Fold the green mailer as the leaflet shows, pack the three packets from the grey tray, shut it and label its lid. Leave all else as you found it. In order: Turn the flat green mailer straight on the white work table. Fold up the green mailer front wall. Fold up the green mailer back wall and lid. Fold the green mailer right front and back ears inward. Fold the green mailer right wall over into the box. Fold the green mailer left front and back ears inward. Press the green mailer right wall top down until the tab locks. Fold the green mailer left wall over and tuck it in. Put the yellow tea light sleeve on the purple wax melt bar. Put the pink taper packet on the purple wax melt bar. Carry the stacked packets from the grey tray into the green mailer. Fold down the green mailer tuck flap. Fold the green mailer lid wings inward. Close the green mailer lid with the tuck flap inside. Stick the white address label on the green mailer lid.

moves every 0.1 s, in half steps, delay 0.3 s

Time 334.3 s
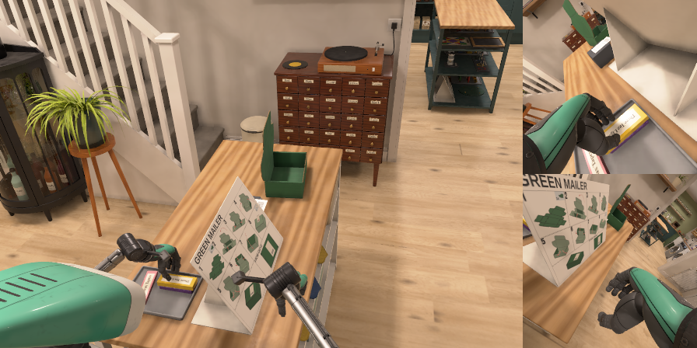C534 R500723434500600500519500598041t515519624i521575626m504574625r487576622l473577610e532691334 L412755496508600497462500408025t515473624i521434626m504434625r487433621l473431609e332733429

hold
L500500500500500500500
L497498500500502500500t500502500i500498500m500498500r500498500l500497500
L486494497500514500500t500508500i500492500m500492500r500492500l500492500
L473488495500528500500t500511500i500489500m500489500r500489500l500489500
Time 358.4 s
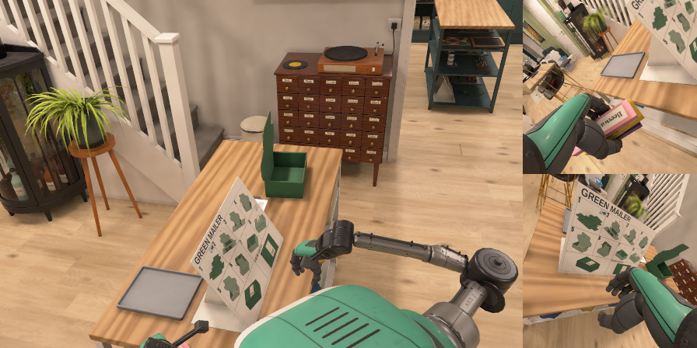C534 R516723457500600500434500575041t515519624i521575626m504574625r487576622l473577610e614691419 L430737401507600506561500421044t515482625i521424625m504424625r488424622l473426610e411732312

B484446558
B484447557
B485448556
B485449554
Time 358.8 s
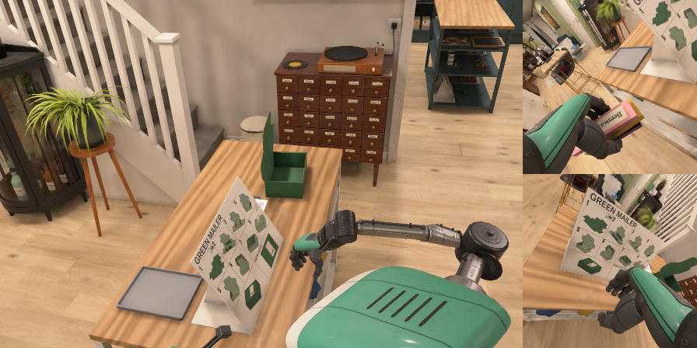C534 R517723463500600500422500563041t515519624i521575626m504574625r487576622l473577610e619691441 L441737393506600507574500432044t515482625i521424625m504424625r488424622l473426610e437732301

B485451552
B485453550
B486455548
B487457546
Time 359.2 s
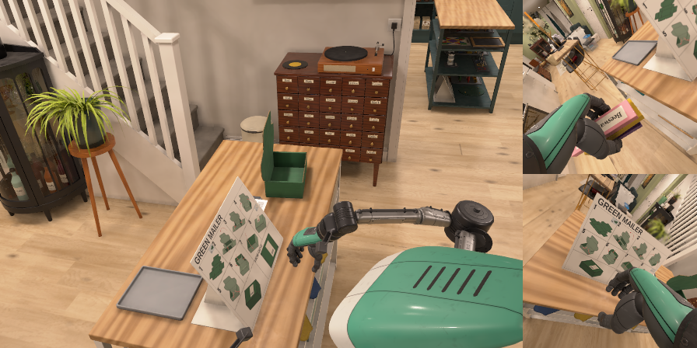C534 R516723468500600500414500550041t515519624i521575626m504574625r487576622l473577610e620691463 L452737387505600508583500444044t515482625i521424625m504424625r488424622l473426610e463732296

B488459543
B488462541
B489465538
B489467535
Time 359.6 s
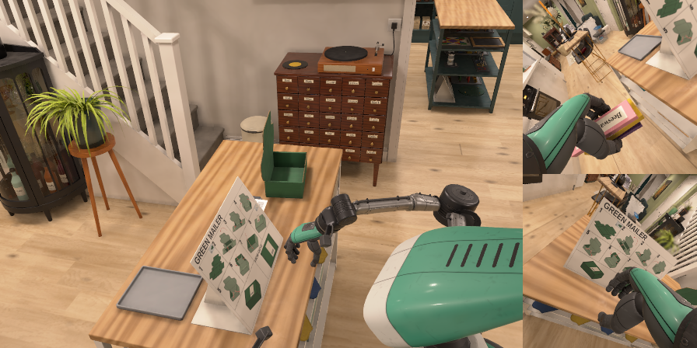C534 R515723472500600500408500538041t515519624i521575626m504574625r487576622l473577610e619691482 L463737383504600508590500456044t515482625i521424625m504424625r488424622l473426610e486732295

B490469532
B491472530
B492476527
B493479523
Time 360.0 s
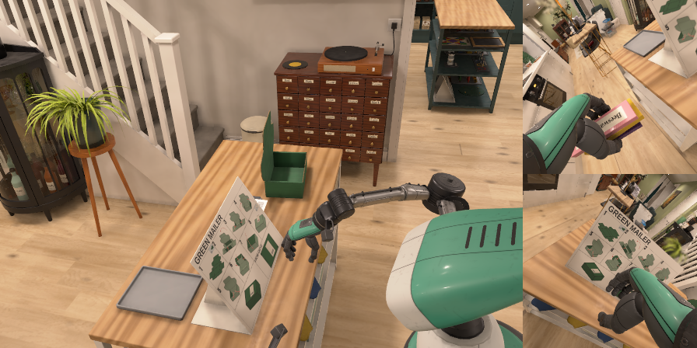C534 R514723475500600500404500528041t515519624i521575626m504574625r487576622l473577610e616691496 L471737381503600509594500466044t515482625i521424625m504424625r488424622l473426610e504732296

B494482520
B495484517
B496487513
B497491509
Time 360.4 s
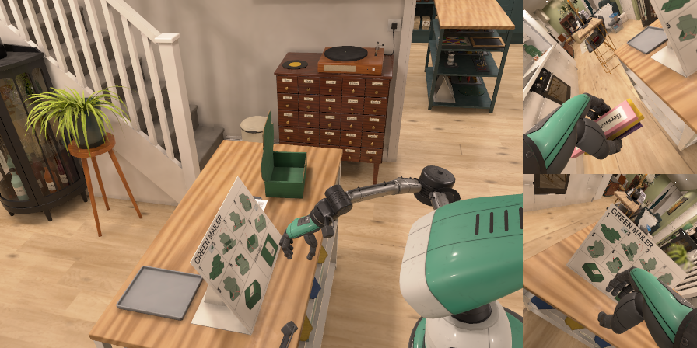C534 R512723477500600500402500521041t515519624i521575626m504574625r487576622l473577610e613691506 L477737381502600509596500473044t515482625i521424625m504424625r488424622l473426610e517732298

B498494506
hold
B500498501
B500496501
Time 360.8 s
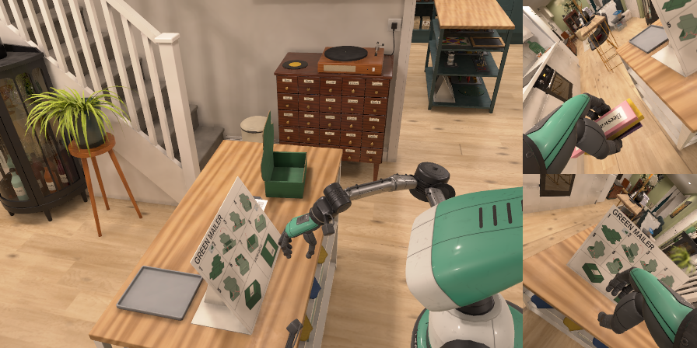C534 R512723479500600500402500518041t515519624i521575626m504574625r487576622l473577610e611691511 L480737381502600509597500476044t515482625i521424625m504424625r488424622l473426610e523732299

B500492501
B500488501
B500484501
B500480501
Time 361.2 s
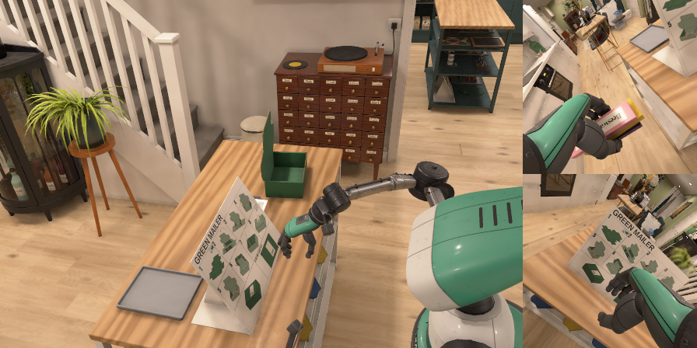C534 R512723479500600500401500517041t515519624i521575626m504574625r487576622l473577610e611691513 L480737381502600509597500477044t515482625i521424625m504424625r488424622l473426610e524732300

B500477501
B500473502
B499469502
B500466502
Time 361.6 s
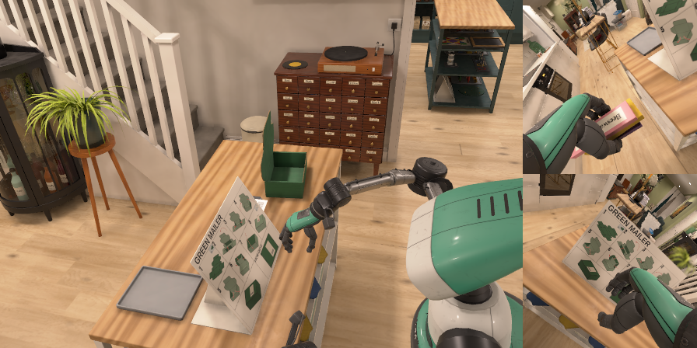C534 R513723485500600500401500517041t515519624i521575626m504574625r487576622l473577610e612691519 L482737387502600509597500477044t515482625i521424625m504424625r488424622l473426610e526732306

B500463502
B500460503
B500457503
B500454503
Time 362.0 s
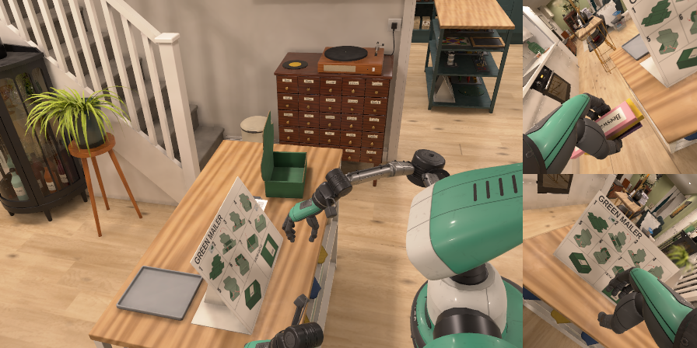C534 R516723497500600500401500517041t515519624i521575626m504574625r487576622l473577610e615691530 L485737399502600509597500477044t515482625i521424625m504424625r488424622l473426610e530732317

B500450504
B500448504
B500446504
B500444503
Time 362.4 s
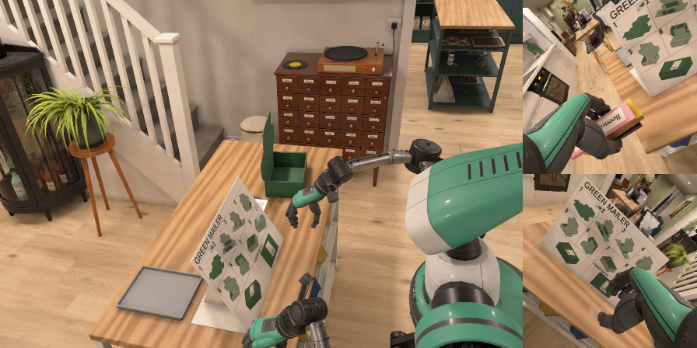C534 R519723513500600500401500516041t515519624i521575626m504574625r487576622l473577610e618691547 L489737415502600509598500478044t515482625i521424625m504424625r488424622l473426610e535732333

B500441504
B500439504
B500437505
B500436504
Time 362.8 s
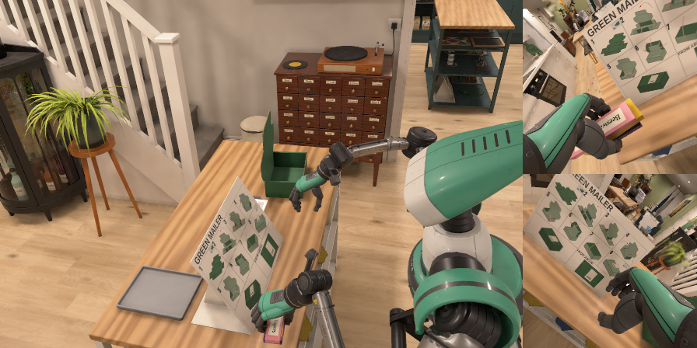C534 R524723534500600500401500515041t515519624i521575626m504574625r487576622l473577610e621691568 L494737436502600509598500479044t515482625i521424625m504424625r488424622l473426610e541732353

B500435504
B500434504
B500432505
B500431505
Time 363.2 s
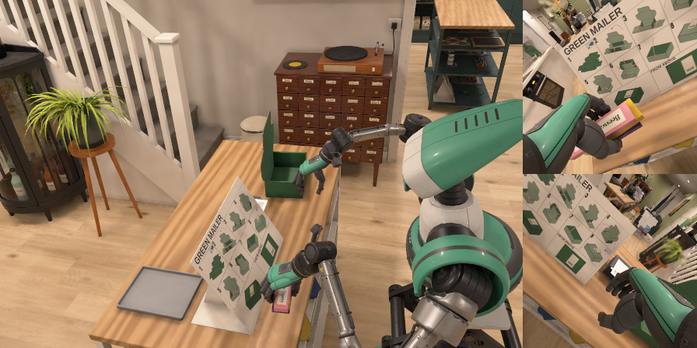C534 R528723558500600500401500513041t515519624i521575626m504574625r487576622l473577610e625691593 L500737459502600509598500480044t515482625i521424625m504424625r488424622l473426610e547732377

B500431505
B500431505
B500431505
B500431504
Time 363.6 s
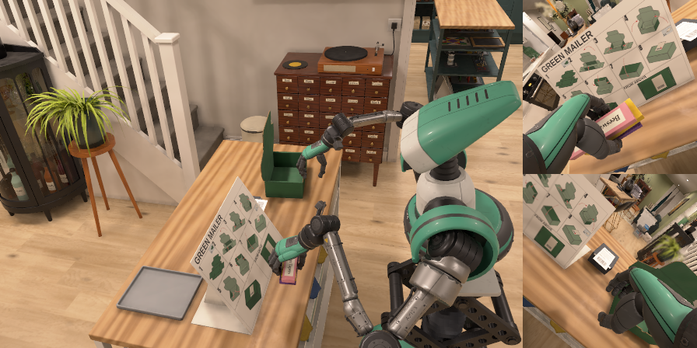C534 R533723584500600500401500512041t515519624i521575626m504574625r487576622l473577610e630691619 L506737484501600509598500482044t515482625i521424625m504424625r488424622l473426610e554732403

B500432504
B500432504
B500433505
B500434505
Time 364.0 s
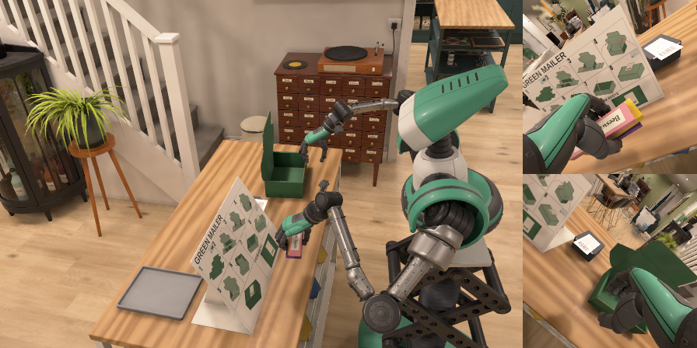C534 R537723610500600500401500511041t515519624i521575626m504574625r487576622l473577610e633691647 L512737510501600509599500483044t515482625i521424625m504424625r488424622l473426610e561732429

B500435505
B500436504
B500438504
B500440504
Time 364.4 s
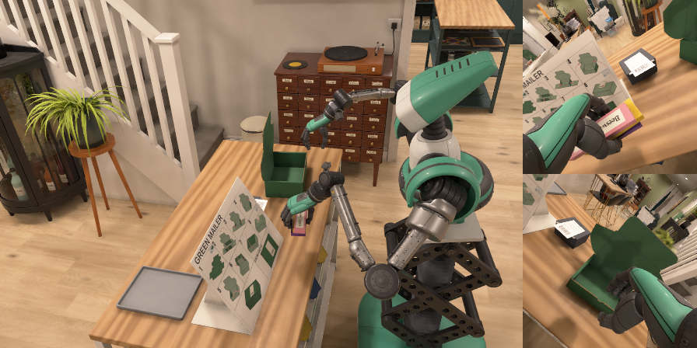C534 R541723635500600500400500509041t515519624i521575626m504574625r487576622l473577610e637691674 L517737535501600509599500484044t515482625i521424625m504424625r488424622l473426610e567732455

B500442504
B500444504
B500446504
B500449503
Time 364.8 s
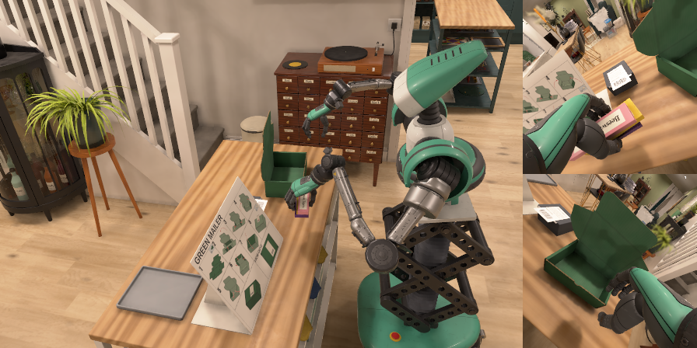C534 R544723656500600500400500508041t515519624i521575626m504574625r487576622l473577610e640691699 L521737556501600509599500485044t515482625i521424625m504424625r488424622l473426610e573732479

B500452503
B500455503
B500457503
B499460503
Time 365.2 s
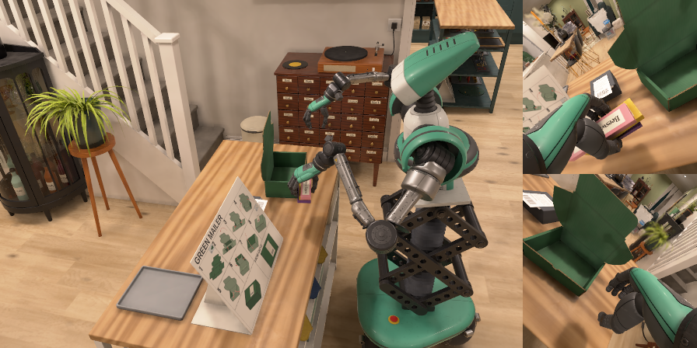C534 R547723679500600500400500507041t515519624i521575626m504574625r487576622l473577610e642691720 L525737579501600509599500486044t515482625i521424625m504424625r488424622l473426610e577732500

B499464502
B500468502
B500471502
B500474502
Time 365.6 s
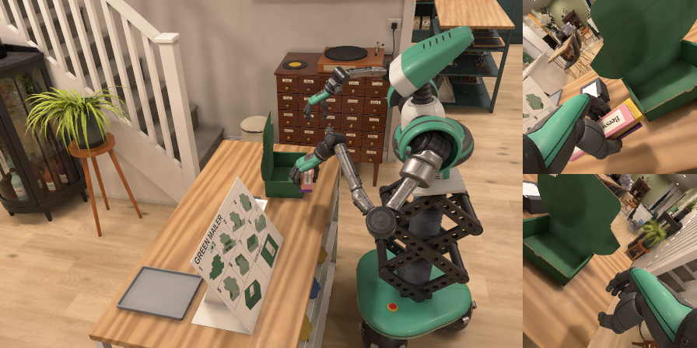C534 R549723695500600500400500506041t515519624i521575626m504574625r487576622l473577610e644691738 L528737594501600509599500487044t515482625i521424625m504424625r488424622l473426610e581732517

B500478502
B500482501
B500485501
Lt501486497m500505498 B500489501
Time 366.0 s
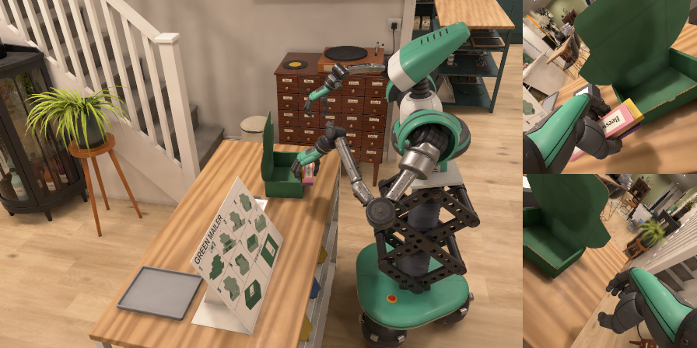C534 R550723706500600500400500506041t515519624i521575626m504574625r487576622l473577610e645691750 L530737605501600509599500488044t515482625i521424625m504424625r488424622l473426610e583732528

B500493501
hold
hold
hold
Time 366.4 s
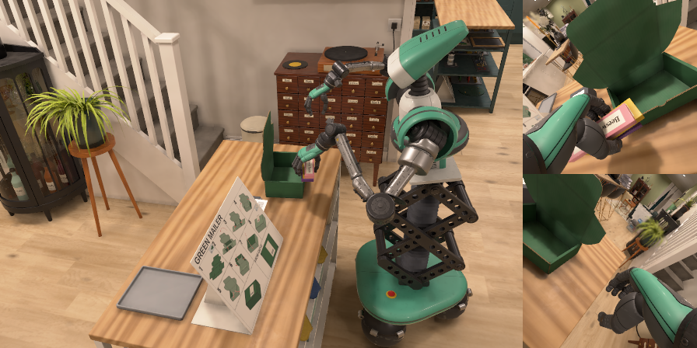C534 R551723711500600500400500506041t515519624i521575626m504574625r487576622l473577610e645691756 L531737610501600509599500488043t516482624i521424625m504424625r488424622l473426610e585732535

L485500531
L471502565
L461504588
L461504588
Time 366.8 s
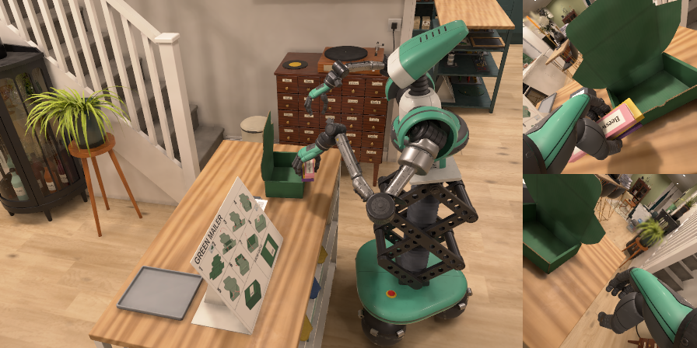C534 R551723711500600500400500506041t515519624i521575626m504574625r487576622l473577610e645691757 L531737610501600509599500488043t516482624i521424625m504424625r488424622l473426610e585732535

L463504584500502500500
L463506581
L462518576
L462532571
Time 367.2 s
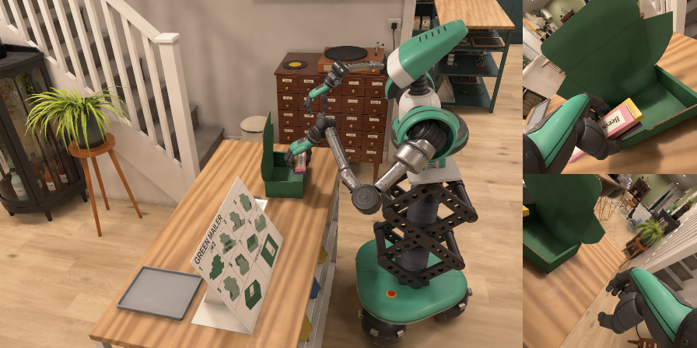C534 R551723711500600500400500506041t515519624i521575626m504574625r487576622l473577610e645691757 L524738625501600509599500488043t516482624i521424625m504424625r488424622l473426610e576733549

L470556553
L479574533
L490588515e519524496
L494586505
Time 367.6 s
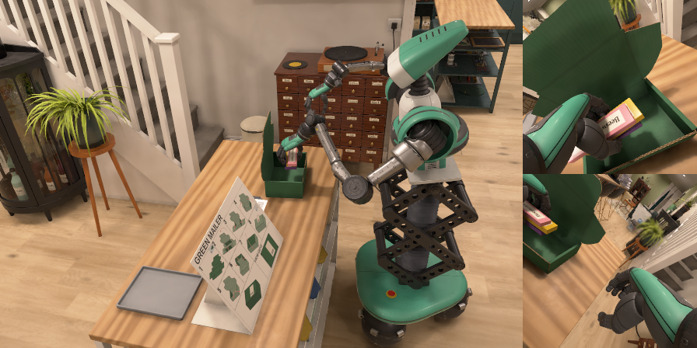C534 R551723711500600500400500506041t515519624i521575626m504574625r487576622l473577610e645691757 L516743642502600508599499487043t516482624i521424625m504424624r488424622l473426610e571732563

L497568500
L500544500
L500530500
L500526500t499486498m500504499
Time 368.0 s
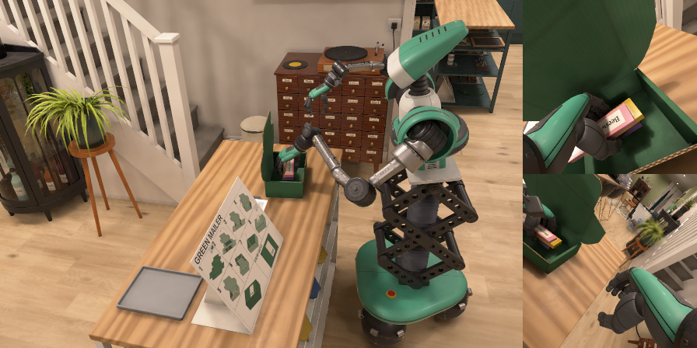C534 R551723711500600500400500506041t515519624i521575626m504574625r487576622l473577610e645691757 L513760645502600509599499487043t516482624i521424625m504424624r488424622l473426610e574735565

L500520500
L500512500
L500508500
L500508500t500489498i500506499m500503499r500501500
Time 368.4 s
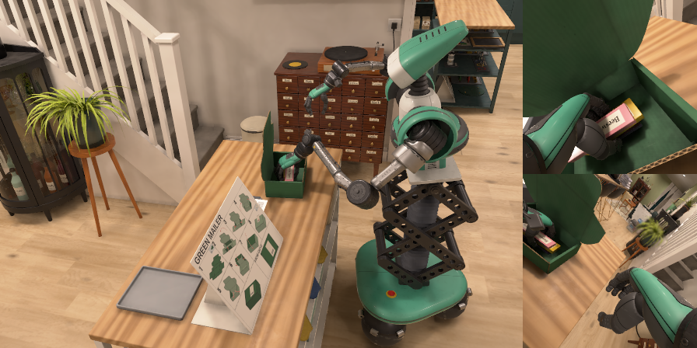C534 R551723711500600500400500506041t515519624i521575626m504574625r487576622l473577610e645691757 L513766646502600509599500487044t516482624i521424625m504424625r488424622l473426610e576738564

L501506499t500496500i500502500m500501500
Lt500501500i500499500m500499500r500499500l500499500
Lt500501500i500499500m500499500r500498500l500498500
Lt500502500i500498500m500498500r500498500l500497500
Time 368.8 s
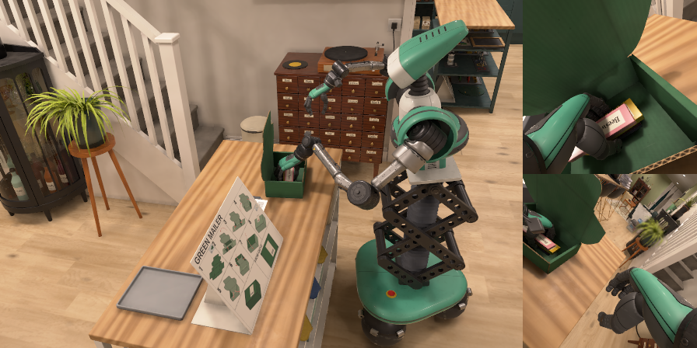C534 R551723711500600500400500506041t515519624i521575626m504574625r487576622l473577610e645691757 L513768646501600509599500487044t515482624i521424625m504424624r488424622l473426610e577739564

Lt500502500i500498500m500497500r500497500l500497500
Lt500506500i500495500m500493501r500494500l500493500
Lt500508500i500494500m500489501r500493500l500493500
L500502500m500488501l500494500
Lt500503500m500489501l500496500
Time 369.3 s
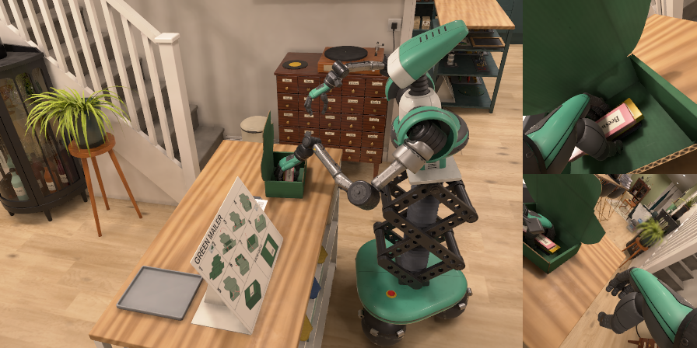C534 R551723711500600500400500506041t515519624i521575626m504574625r487576622l473577610e645691757 L513768646501600509599500487049t515485624i521421625m504422624r488420622l473422610e577739564

Li500499500m500491501l500496500
hold
Lm500495501
Lt500499500
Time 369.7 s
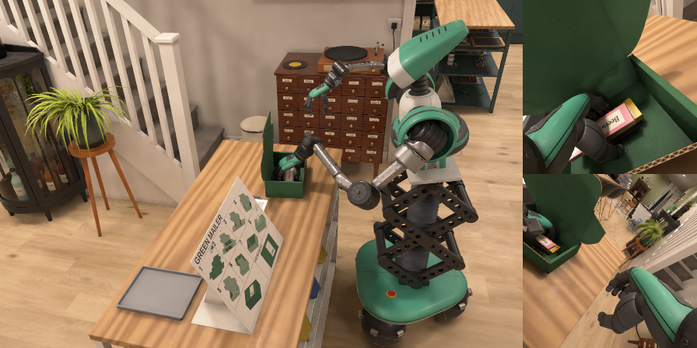C534 R551723711500600500400500506041t515519624i521575626m504574625r487576622l473577610e645691757 L513768646501600509599500487063t515492625i521415625m504413624r488414622l473414610e577739564

L500498500m500497502
L501470499m500498502
L501436499
L503412497m500504499
R499496496t500502500i500496500m500497500r500496500l500499500 L509410495500502500500m500506499e476470501
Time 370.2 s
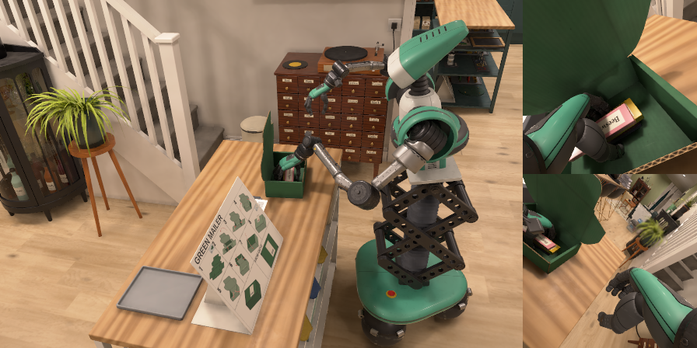C534 R551723711500600500400500506041t515519624i521575626m504574625r487576622l473577610e645691757 L513768646501600509599500487065t515492625i521415625m504409626r488414622l473412610e577739564

R481476477500502497500t500504500i500494500m500495500r500494500l500497500e439556494 L512418486500506503500m500505499
R464454452500504494500i500494500m500495500r500494500e378588477 L512426478500512503500t500499500i500502500m500501500r500501500l500499500
R449440433500506492500t500504500i500494500m500495500r500494500l500497500e342580459 L514448468500522503500t500493500i500508500m500505500r500507500l500504500
R446438427500506492500t500503500i500494500m500495500r500494500l500497500 L514468459501532504500t500489500i500512500m500510500r500512500l500509500
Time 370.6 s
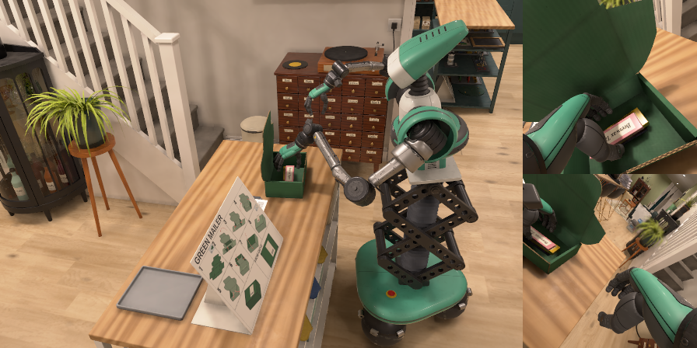C534 R551723711500600500400500506038t515520624i521573626m504573625r487573622l473577610e645691757 L514751645501600509599500487063t515492625i521415625m504413626r488414622l473412610e573735565

R446434427500506492500t500503500i500494500m500495500r500494500l500497500e358502438 L516482455501538507500t500489500i500512500m500512500r500512500
R449432427500506492500t500504500i500493500m500495500r500494500l500496500e382462443 L517488457503538509500t500490500i500505500m500512500r500507500l499504498
R450432429500506492500i500493500m500495500r500494500l500496500e404430450 L519492458503538509500t500497500i500505500m500506500r500506500l499506499
R449434430499506493500t500504500i500493499m500495500r500494500l500496500e421414450 L516494458501538507500t500497500m500505500l500503500
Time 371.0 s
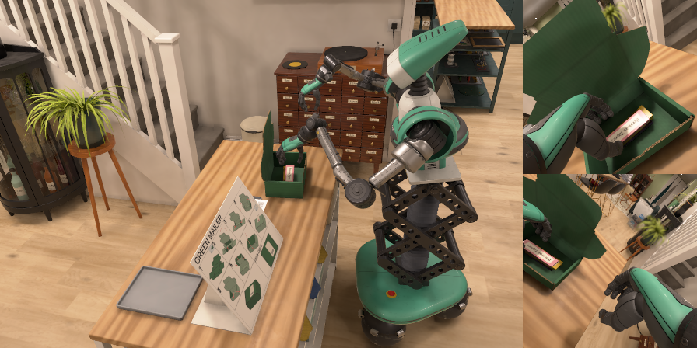C534 R541711698506600499401506510026t515524624i521565626m504566625r487565622l473573610e618705750 L517742638499600509595504470046t515484625i521425625m504421626r488424622l473420611e573732557

R447440429499506493500t500504500i500493499m500495500r500494500l500495500e434410447 L514494457501538507500i500501500m500501500l500506500
R443446424499504496500t500504500i500494500m500495500r500494499l500495500e444410443 L514494457501538507500t500493498i500503499m500503499
R439454423499504499500t499504500i500496500m500495500r500494499l500494500e451418436 L516492458503538509500t500499500i499500500m500501500l500502500
R438466421500502500500t499504500i500497500m500495500l500494500e449442425 L516494458501538507500t500496500i500502500m500502500l500501500
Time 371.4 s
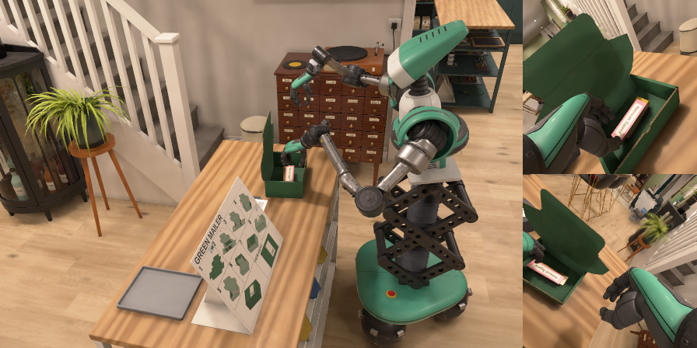C534 R531698684512599498402512514014t516528624i521556625m504560625r487558622l473568610e597694738 L520740629495599511583510446032t515477625i521431625m504430626r488431622l473425609e578731544

R435470418t500505500m500495500l500494500e452462419 L514496454501538507500t500493498i500504499m500502499
R434478417t500505500l500494500e452472408 L513508450501538507500t500501500i501500500m499500500
R428480422t500505500l500494499e460472404 L506526445501528507500i500498501m500499501
R423488429t500505500 L501544445501516504500m500499500
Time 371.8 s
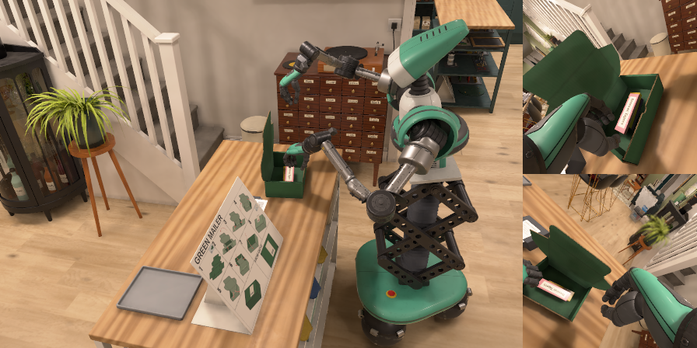C534 R519689668515599498402515516004t515533624i521551626m504553626r487551621l472560610e586677725 L523739621492599513565515426026t515473624i521433625m504432625r488431622l473429609e584728532

R420514452t500505500 L500544462
R419536472t500502499i500499499m500499499 L498520483500502500500
R442538491t501512495i500493497m500497498
R473522500t502520491i499488495m500495497
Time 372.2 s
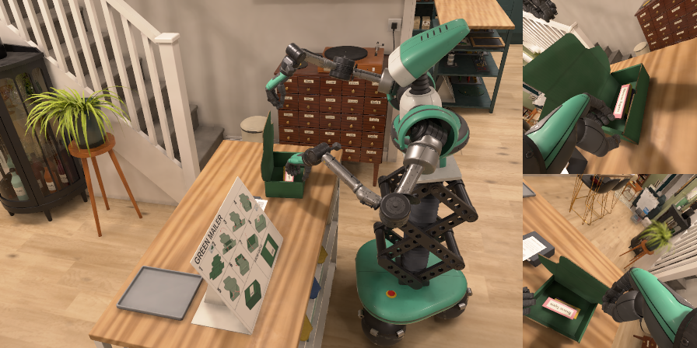C534 R504686653515599498402515516000t515539625i521551626m504551626r487551621l472553609e577671705 L524745610491598515551517416028t515474624i521432626m504432625r488431622l473429609e592725523

Rt501510497i499494498m500498499
Rt501501500i499497499m500500501
Ri500498499
R499504499 L500504500
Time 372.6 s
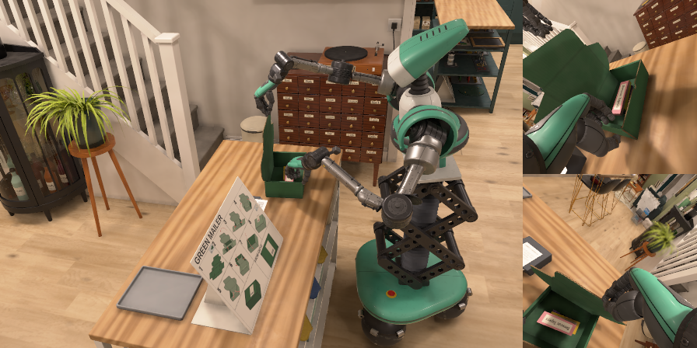C534 R494691651515599498402515516000t514543623i521551626m504549624r487551621l472553609e575672695 L524746609491598515550517415028t515475624i521432626m504432625r488431622l473429609e594725521

R497510497 L501510499
R497516497m500500499 L503518497
R497518497 L504520496500502500500
R506516497 L503516497
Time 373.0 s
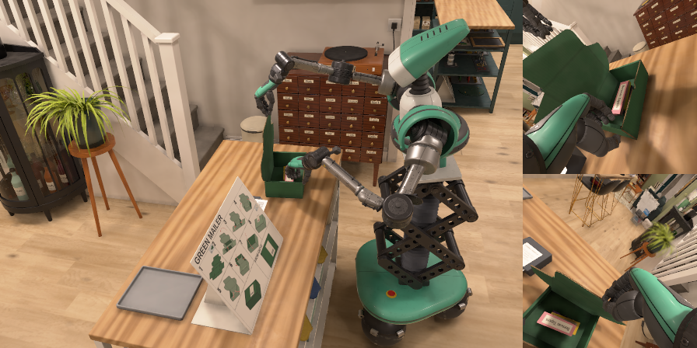C534 R494692651514599498402514516000t515541624i521551626m504550625r487551621l472553609e575672696 L524747609491598515551517415028t515475624i521432626m504432625r488431622l473429609e594725522

R528514495 L501508499
R548518490500502500500
R557520491t501503499e508516547 Lm500500501
R557524491501500501500
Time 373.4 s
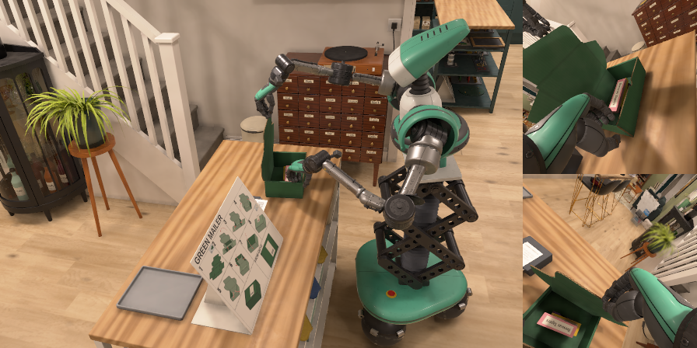C534 R495694650514599498402514516000t514540624i521549625m504550625r487551621l472553609e574674696 L525750609491598515550517415028t515475624i521432626m504432625r488431622l473429609e596725521

R554528491503500509500i500502501 L499502499
R547532492504500516500t501504498
R530536497505500526500i501503501
R513540499507500531500t501504498
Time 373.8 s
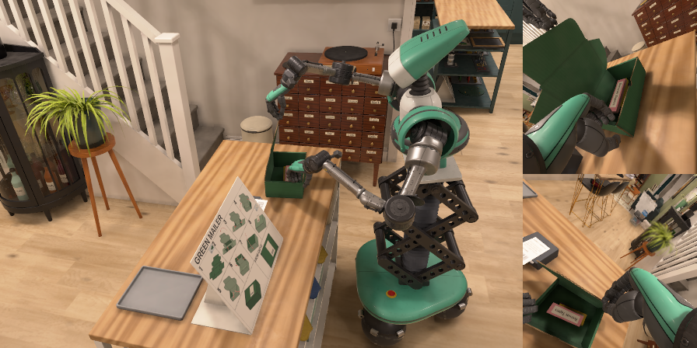C534 R506696648511599498402511516000t514539624i521547624m504549624r487551621l472553609e576676705 L525750609491598515550518415028t515475624i521432626m504432625r488431622l473429609e595726521

R503548500507500534500i501506502
R499556501507500534500
R496560501506500536500e514526533
R499554501507500537500
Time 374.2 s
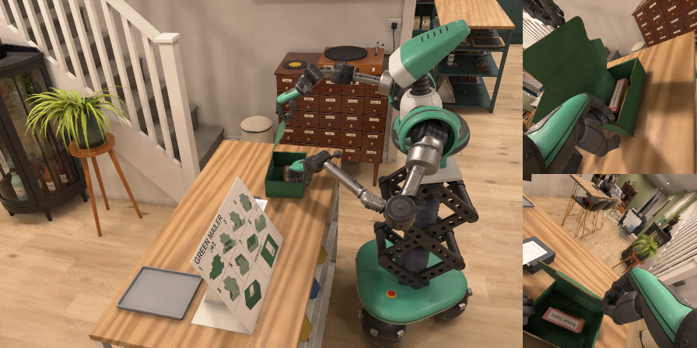C534 R512699647490600502402490517000t513537624i521544622m504547623r487551621l472553609e579680713 L525750609491598515550518415029t515475624i521432626m504431626r488431622l473429609e596726521

R500556500507500537500i501500500r500498500l500498500 Lm500499501
R499558501507500537500i500497500m500500502r500496500l500496500
R493562501506500538500i500499500m500501502r501500500l500500501
R489562502506500538500l501502500 L497504500m500499500
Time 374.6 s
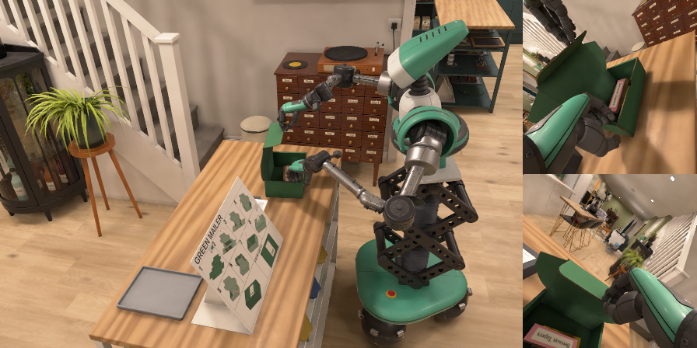C534 R511709647466594506408465515000t514539623i522550625m504548623r487551621l472553609e581685719 L525750609491598515550518415028t515475624i521432626m504432625r488431622l473429609e595726521

R481562504506500536500t500503500
R486548505506500530500l500501500e501528499
R505518506502500517500i500502500e504508504
R528490507e508492514 Lm499498501
